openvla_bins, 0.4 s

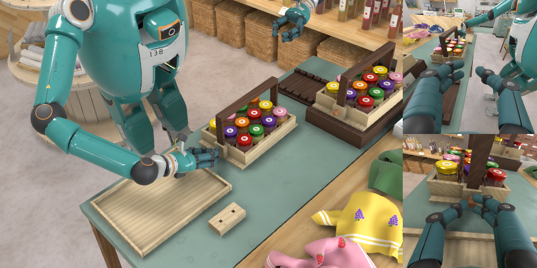R 30 54 1282, 75 -18 64, 66 26 -70, 5, tips 0 -11 145, 12 12 147, -12 10 146. L 272 -343 1522, -62 70 -36, -75 -38 54, 20, tips 0 19 145, 12 -18 147, -12 -18 147. Base. Camera 1711, -8 -76 -65

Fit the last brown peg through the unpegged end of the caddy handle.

131 127 131 128 128 128 0 128 128 128 128 128 128 128 128 128 128 128 128 128 128 128 41 128 128 128 128 128 128 128 128 128 128 128 128
